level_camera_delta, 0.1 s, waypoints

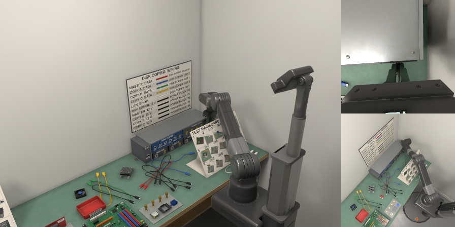R 241 1084 2004, -11 99 13, 75 0 66, 10. Base. Camera 1189, -2 44 90, 100 4 0

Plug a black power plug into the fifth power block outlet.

R493500508499500499490 B500500500
